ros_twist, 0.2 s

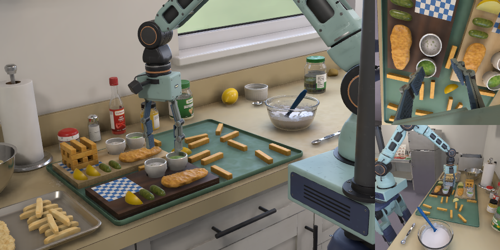R 478 247 85, 0 0 -100, 84 54 0, 71. Base. Camera -625 803 541, 82 -47 -32, -51 -86 -6

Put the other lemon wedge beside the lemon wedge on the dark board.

twist: {linear: {x: 0.147, y: -0.176, z: -0.006}, angular: {x: 0.00, y: 0.02, z: 0.57}}
gripper: {position: 0.071}
cmd_vel: {linear: {x: 0.000, y: 0.000}, angular: {z: 0.00}}
